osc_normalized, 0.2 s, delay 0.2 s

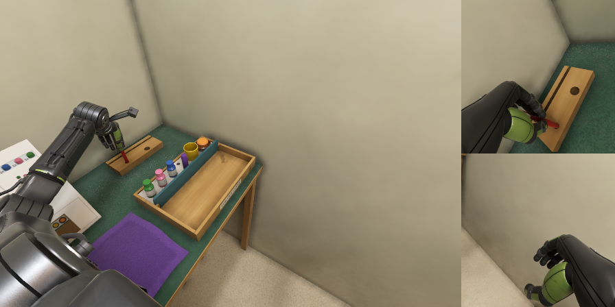R 385 -380 196, -1 -3 -100, 97 24 -1, 42, tips 15 18 124, 21 75 125, 4 75 125, -12 76 122, -28 78 109. L 399 696 111, 1 0 -100, -56 -83 0, 3, tips 16 -36 124, 21 -53 124, 4 -54 126, -13 -49 121, -28 -51 109. Base. Head 30 42. Camera 93 43 609, 64 37 -67, 50 -87 0

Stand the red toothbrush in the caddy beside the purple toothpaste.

[0.000, 0.000, 0.000, 0.000, 0.000, 0.000, 0.12, 0.000, 0.000, 0.000, 0.000, 0.000, 0.000, 0.000, 0.000, 0.000, 0.000, 0.000, 0.000, 0.000, 0.000, 0.000, -0.001, 0.002, 0.063, 0.000, 0.000, 0.000, 1.00, 0.000, 0.000, 0.000, 0.000, 0.000, 0.000, 0.000, 0.000, 0.000, 0.000, 0.000, 0.000, 0.000, 0.000, 0.000, 0.000, 0.000, 0.000, 0.000, 0.000]
